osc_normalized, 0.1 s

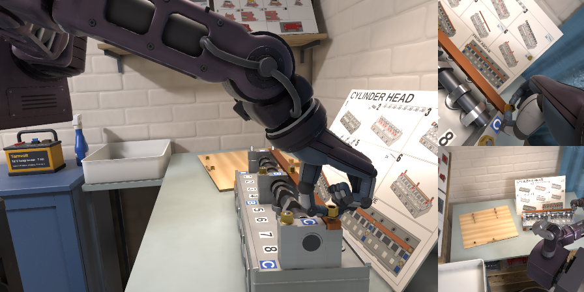R 158 -657 132, 0 0 -100, 77 -64 0, 4, tips 15 26 91, 15 51 92, 6 36 62, -8 34 55, -18 33 50. Base. Camera -168 -767 294, 73 65 -21, 65 -76 -5

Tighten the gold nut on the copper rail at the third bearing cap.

[0.000, 0.000, 0.000, 0.000, 0.000, 0.000, 0.93, 0.002, 0.025, -0.006, 0.004, -0.006, -0.012, 0.000, 0.000, -0.007, 0.000, 0.000, -0.007, -0.002, 0.000, -0.007, 0.001, 0.000, 0.001]
